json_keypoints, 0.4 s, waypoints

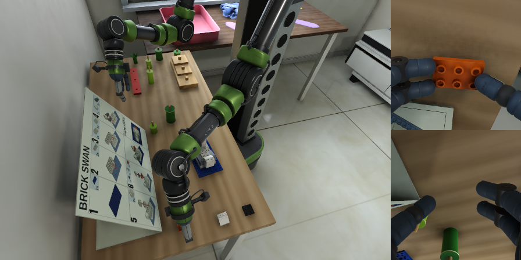R 578 -61 892, 0 -1 -100, -50 -86 1, 42, tips 0 -30 145, 12 29 147, -12 29 146. L 644 457 773, 0 0 -100, 26 97 0, 36, tips 0 26 129, 12 -26 130, -12 -26 130. Base. Camera 750 649 1464, -39 -52 -76, -81 58 2
{"right": {"points": [578.0, -60.8, 1011.6, 593.2, -34.8, 891.4, 562.0, -88.1, 891.8], "thumb": [0.0, -29.8, 145.4], "index": [11.5, 29.0, 146.5], "middle": [-11.5, 29.2, 146.3]}, "left": {"points": [644.2, 456.7, 892.6, 651.6, 483.6, 772.6, 637.1, 429.8, 772.6], "thumb": [0.0, 26.3, 128.7], "index": [11.5, -26.4, 130.3], "middle": [-11.5, -26.5, 130.4]}, "base": [0.0, 0.0, 0.000]}

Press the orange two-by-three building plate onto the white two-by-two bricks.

{"right": {"points": [577.5, -60.8, 1011.7, 592.8, -34.9, 891.5, 561.6, -88.2, 891.9], "thumb": [0.0, -29.6, 145.4], "middle": [-11.5, 29.3, 146.3]}, "left": {"points": [548.4, 365.8, 974.1, 554.1, 385.7, 854.2, 543.8, 346.1, 854.1], "thumb": [0.0, 19.4, 125.7], "index": [11.5, -20.4, 128.2], "middle": [-11.5, -21.9, 129.1]}}
